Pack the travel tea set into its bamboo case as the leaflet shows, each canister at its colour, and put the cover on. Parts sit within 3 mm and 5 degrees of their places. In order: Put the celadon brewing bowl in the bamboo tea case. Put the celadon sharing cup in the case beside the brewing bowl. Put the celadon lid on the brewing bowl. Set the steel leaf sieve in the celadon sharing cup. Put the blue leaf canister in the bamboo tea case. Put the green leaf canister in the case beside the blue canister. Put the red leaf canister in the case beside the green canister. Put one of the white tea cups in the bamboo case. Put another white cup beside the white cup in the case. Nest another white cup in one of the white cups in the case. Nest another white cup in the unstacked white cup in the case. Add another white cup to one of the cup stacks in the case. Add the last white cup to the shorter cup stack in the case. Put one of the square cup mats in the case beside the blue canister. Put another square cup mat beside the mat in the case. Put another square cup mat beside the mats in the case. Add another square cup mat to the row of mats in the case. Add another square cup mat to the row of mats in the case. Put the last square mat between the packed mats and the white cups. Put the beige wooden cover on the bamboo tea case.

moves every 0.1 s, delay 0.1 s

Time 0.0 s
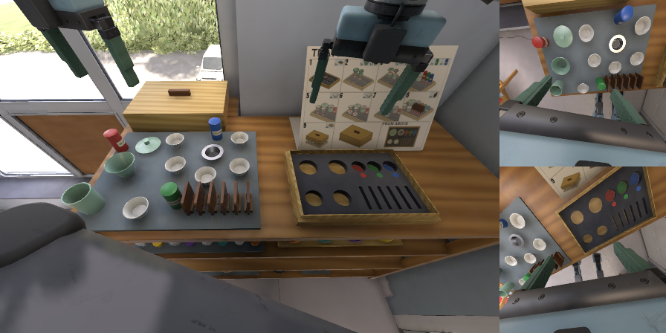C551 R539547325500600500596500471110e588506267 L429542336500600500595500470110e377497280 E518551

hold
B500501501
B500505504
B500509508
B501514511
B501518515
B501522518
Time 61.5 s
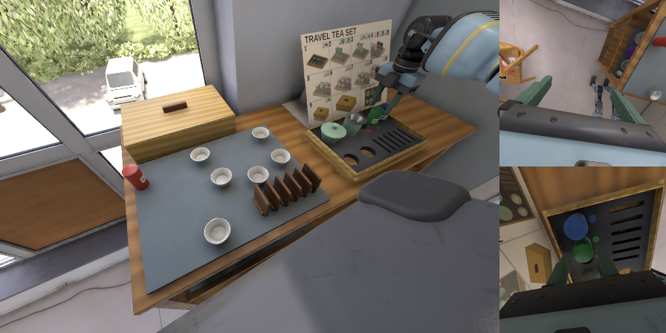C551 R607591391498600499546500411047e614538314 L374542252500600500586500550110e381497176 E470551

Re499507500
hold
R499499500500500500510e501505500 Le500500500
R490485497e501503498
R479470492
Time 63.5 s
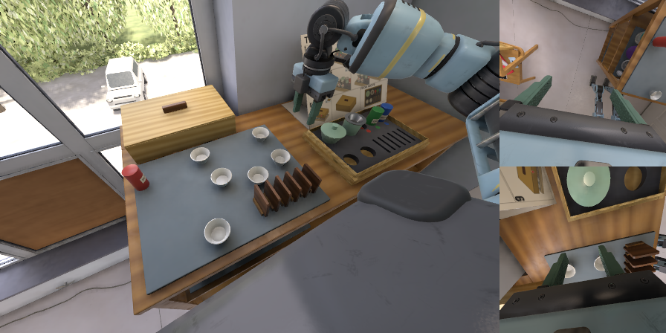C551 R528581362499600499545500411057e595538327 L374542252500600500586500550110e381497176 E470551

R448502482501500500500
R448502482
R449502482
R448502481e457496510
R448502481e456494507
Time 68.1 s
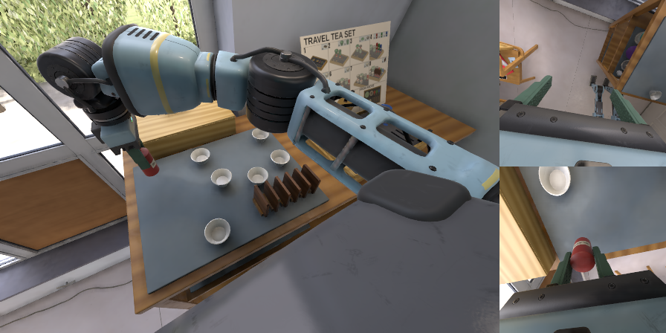C551 R435585327499600501545501410037e515537324 L374544253500600500586500550110e381497176 E470551

R552494518
R553495519500502499500
R553495519
R553495519499501499500
R553495518499501500500
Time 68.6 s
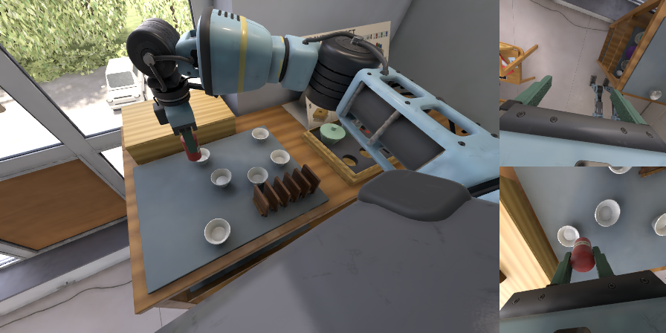C551 R463582337499600501542501409037e543537334 L374544253500600500586500550110e381497176 E470551

R552495518500502500500
R552495518500502499500
R552495518
R552495518499501499500e547496495
R552495518499502499500e544496493
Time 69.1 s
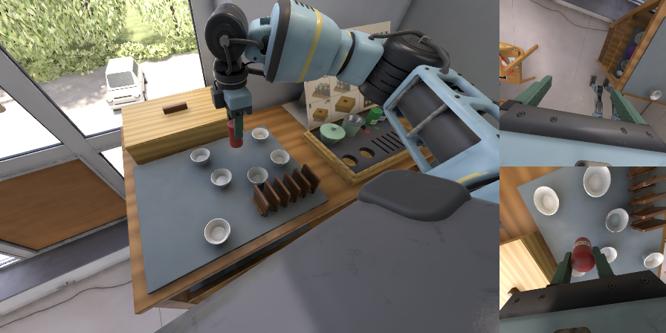C551 R491580348500600500540501408037e570537335 L374544253500600500586500550110e381497176 E470551

R551495519500502500500
R552496518
R551493519500501500500
R551495518500502499500
R552495518500502499500
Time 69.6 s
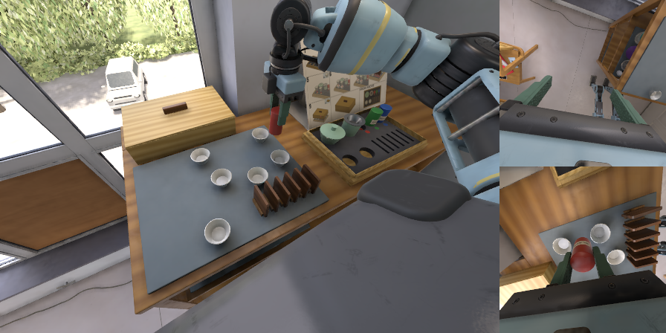C551 R519577358499600500537500407037e592538329 L374544253500600500586500550110e381497176 E470551

R551495518
R552495519500502500500
R552495518
R552495518500502499500
R551495518e519498486
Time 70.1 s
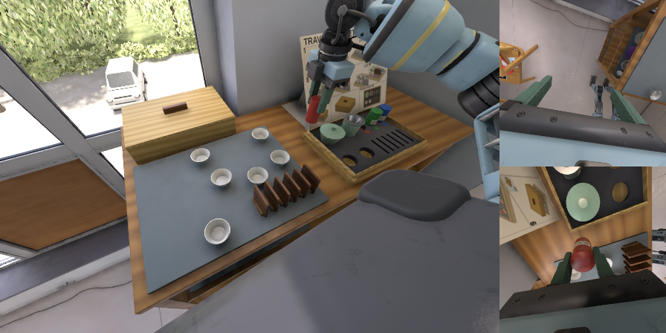C551 R547574368499600500534500406037e607539320 L374544253500600500586500550110e381497176 E470551

R552495519500501499500e516498488
R552495519500502500500e514499490
R552496518e511501491
R552498518500502500500e507500492
R551503518e506501495
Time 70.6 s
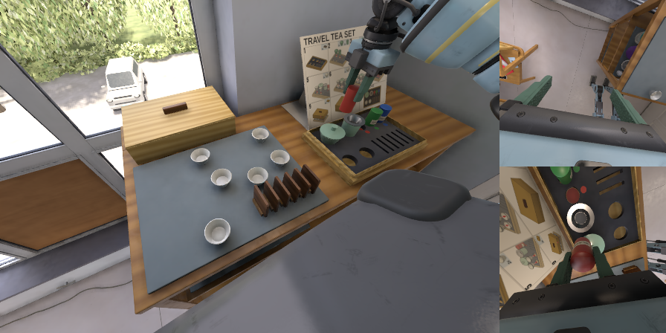C551 R575572379499600500532500405037e614539314 L374544253500600500586500550110e381497176 E470551

R547513517500501499500e505502497
R542524515500501499500e504504496
R527534510
R512539504
R503532501
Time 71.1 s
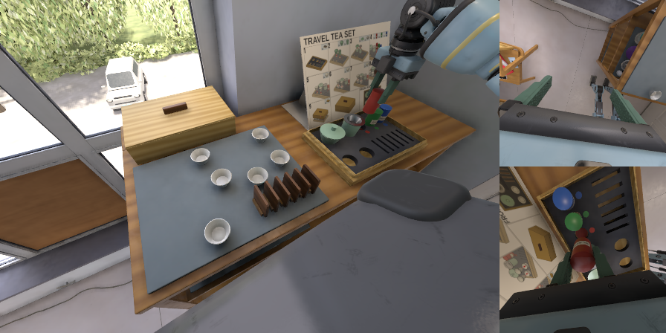C551 R596584386500600499530499405037e616541313 L374544253500600500586500550110e381497176 E470551

R500520500
R500511500
hold
hold
hold
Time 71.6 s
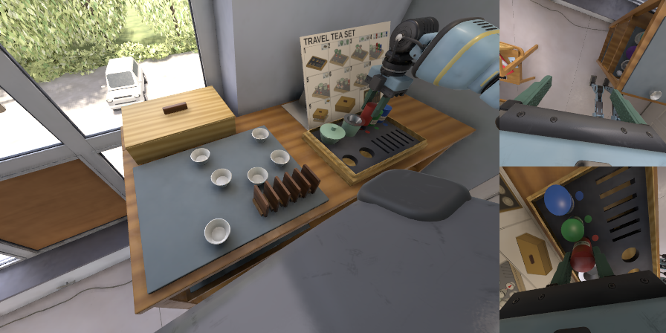C551 R596592387500600500530500405037e617543312 L374544253500600500586500550110e381497176 E470551

hold
R499503499
R498507499
R498509499
R499509500
R500510500
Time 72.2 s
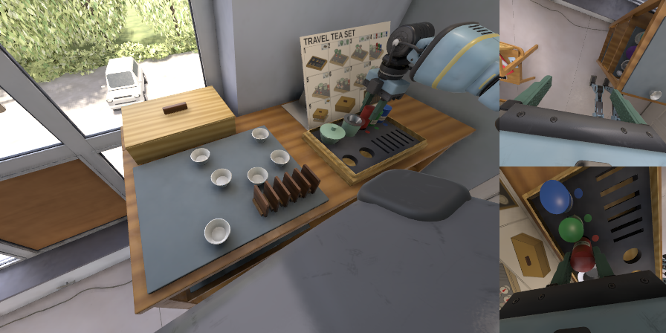C551 R596595386500600499530499404037e617543312 L374544253500600500586500550110e381497176 E470551

R500510500
R500510500
R500509500
hold
hold
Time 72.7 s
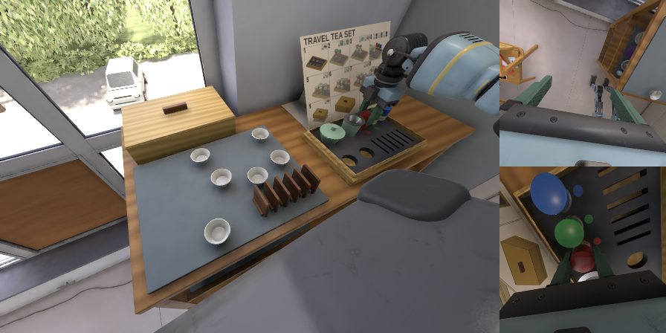C551 R596600386500600499530499404037e617544312 L374544253500600500586500550110e381497177 E470551

hold
R500501500500500500510
hold
hold
hold
R500493500
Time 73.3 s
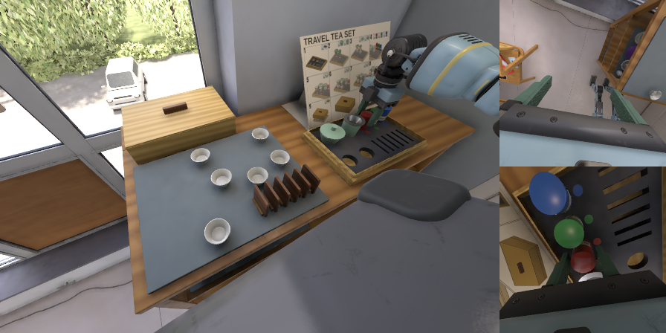C551 R596600386500600500530500404047e617544312 L374544253500600500586500550110e381497176 E470551

R500481500
R494471497
R483465491500501500500
R470470485500502500528
R460483479500503500500
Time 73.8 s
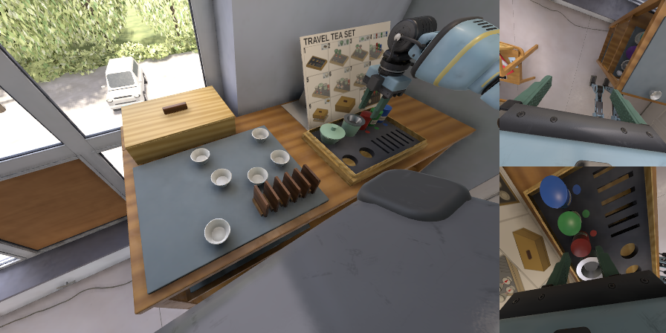C551 R591587384500600500529500404048e617542311 L374544253500600500586500550110e381497176 E470551

R454496476500503500500
R452504475500503500500
R452507475500503500500e496499505
R452509475499503501500e495498506
R453510475499503501500
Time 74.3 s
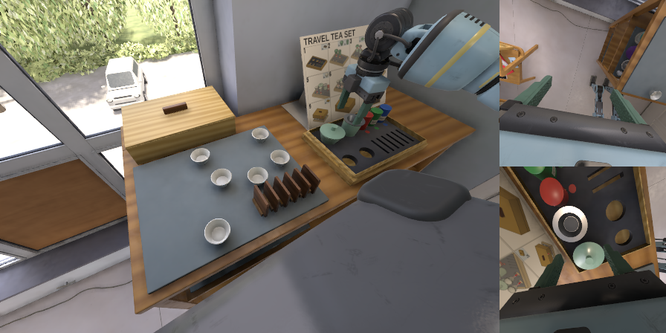C551 R566586370501600500523500403075e616542313 L374544253500600500586500550110e381497177 E470551

R453511475500503500500
R452511475500503500500
R452511475500503501500
R453511475500503501500
R454510475500503501500e476500517
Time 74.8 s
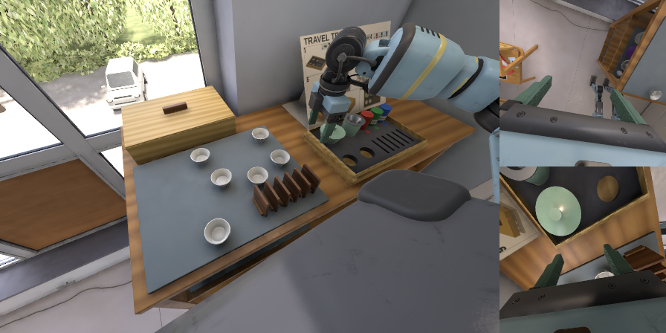C551 R541592356500600500517500402075e607543320 L374543252500600500586500550110e381497176 E470551

R456510477500503500500e475499517
R459508479500502500500
R468507483499502501500
R479504489
R489503494
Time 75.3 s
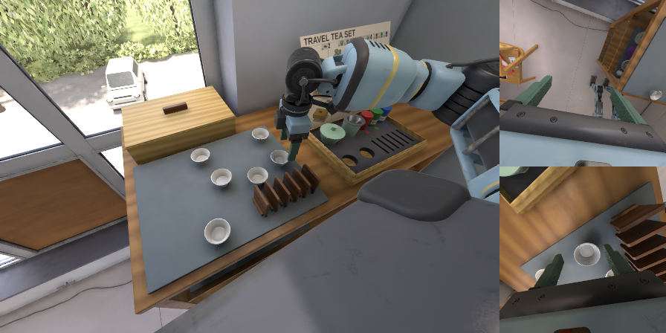C551 R520597345500600500513500401075e595544327 L374544253500600500586500550110e381497177 E470551

R495501497500500500500
hold
hold
hold
hold
R501509501
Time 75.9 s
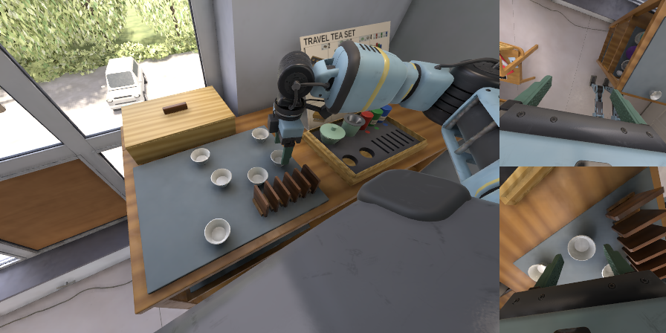C551 R518597344500600500513500401075e594544328 L374544253500600500586500550110e381497177 E470551

R501517501501500500500
R501519501
R500515500
R500509500
hold
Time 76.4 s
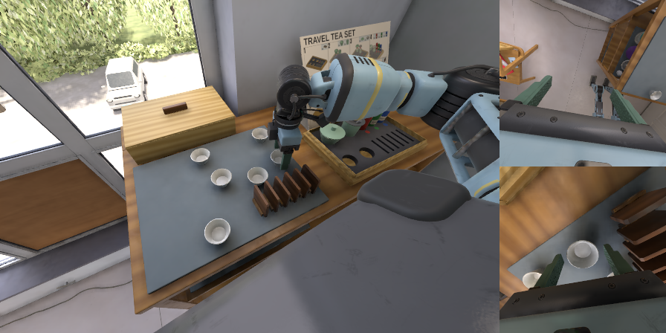C551 R518605344500600500513500401075e594547328 L374544253500600500586500550110e381497176 E470551

hold
R500500500500500500460
R500500500500500500460
R500500500500500500460
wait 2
R500500500500500500460
R500498500500500500490
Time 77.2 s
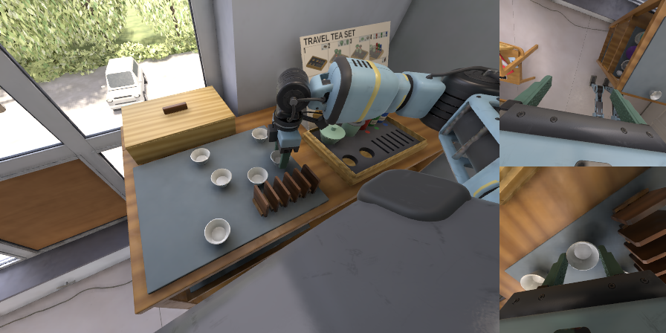C551 R518605344500600500513500401056e594547328 L374544253500600500586500550110e381497177 E470551

R502489500500500500490
R505478501500500500490
R514469502500501500500
R525465503500502500500
R537473505499503500500
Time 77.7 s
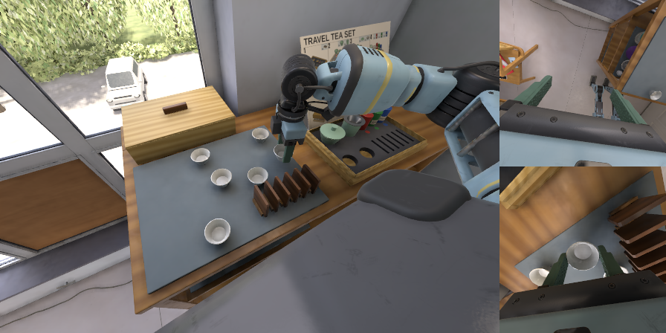C551 R523595345500600501512501401056e600543325 L374544253500600500586500550110e381497176 E470551

R546484506499503500500
R550494506500503499500
R551500506500504499500
R550505506500504500500
R550508506500504500500
